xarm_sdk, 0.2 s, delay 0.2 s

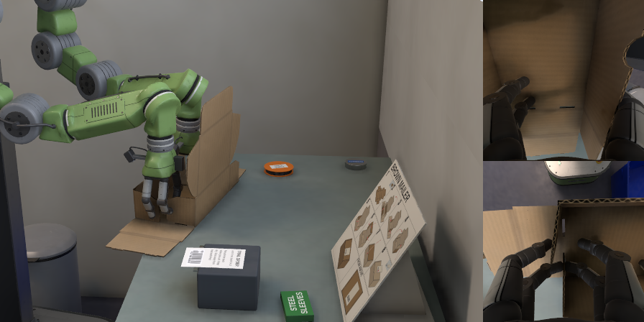R 478 -128 813, 1 0 -100, 5 100 0, 37, tips 18 -23 147, 18 30 146, -18 7 137, -18 -7 137. L 462 50 803, -9 1 -100, -99 5 9, 110, tips 18 65 147, 18 -61 147, -18 -56 148, -18 66 146. Base. Camera 1072 -1578 1519, -25 90 -35, 96 27 0
right.set_servo_cartesian([478.4, -128.1, 813.0, 179.9, 0.5, 177.0])
right.set_gripper_position(248)
right.move_thumb(18.2, -23.0, 146.7)
right.move_index(18.4, 29.8, 145.8)
right.move_middle(-18.4, 6.7, 137.5)
right.move_ring(-18.4, -6.9, 137.3)
left.set_servo_cartesian([462.5, 49.8, 803.4, 175.0, 0.3, -93.1])
left.set_gripper_position(740)
left.move_thumb(18.5, 64.6, 146.7)
left.move_index(18.4, -61.2, 146.6)
left.move_middle(-18.4, -56.4, 148.1)
left.move_ring(-18.4, 65.6, 146.3)
base.move(0.0, 0.0, 0.0)

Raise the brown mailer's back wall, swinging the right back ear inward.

right.set_servo_cartesian([478.7, -128.1, 809.8, 180.0, 0.1, 177.0])
right.set_gripper_position(0)
right.move_thumb(18.2, 2.9, 140.6)
right.move_index(18.4, 11.2, 142.7)
right.move_middle(-18.4, -4.8, 131.2)
right.move_ring(-18.4, 4.7, 131.2)
left.set_servo_cartesian([461.7, 53.0, 793.3, 173.1, 0.1, -93.0])
left.set_gripper_position(735)
left.move_thumb(18.5, 63.7, 147.0)
left.move_index(18.4, -60.9, 147.2)
left.move_middle(-18.4, -67.1, 146.7)
left.move_ring(-18.4, 64.0, 146.8)
base.move(0.2, 0.0, 0.0)
